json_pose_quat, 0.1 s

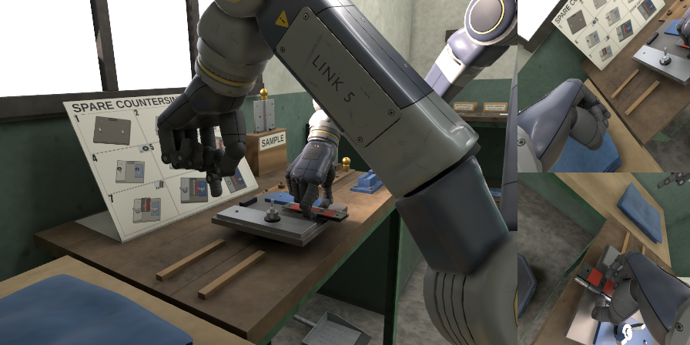R 382 -11 41, -1 -3 -100, 23 97 -3, 19, tips 17 23 107, 17 69 108, 6 45 63, -10 42 56, -22 42 51. L 443 260 172, 0 0 -100, -88 47 0, 0, tips 21 -44 80, 17 -48 125, 6 -43 74, -10 -40 67, -22 -39 60. Base. Camera 235 624 296, 37 -89 -25, -93 -38 -4
{"right": {"position": [0.382, -0.011, 0.041], "rotation": [0.004, -0.118, -0.993, 0.014], "gripper": 0.019, "thumb": [0.017, 0.023, 0.107], "index": [0.017, 0.069, 0.108], "middle": [0.006, 0.045, 0.063], "ring": [-0.010, 0.042, 0.056], "little": [-0.022, 0.042, 0.051]}, "left": {"position": [0.443, 0.260, 0.172], "rotation": [0.000, -0.514, 0.858, -0.002], "gripper": 0.000, "thumb": [0.021, -0.044, 0.080], "index": [0.017, -0.048, 0.125], "middle": [0.006, -0.043, 0.074], "ring": [-0.010, -0.040, 0.067], "little": [-0.022, -0.039, 0.060]}, "base": [0.000, 0.000, 0.000]}

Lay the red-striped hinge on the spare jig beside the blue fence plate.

{"right": {"position": [0.382, -0.011, 0.035], "rotation": [0.003, -0.118, -0.993, 0.014], "gripper": 0.004, "thumb": [0.016, 0.030, 0.105], "index": [0.019, 0.058, 0.103], "ring": [-0.010, 0.043, 0.055], "little": [-0.021, 0.041, 0.052]}, "left": {"position": [0.443, 0.259, 0.172]}}
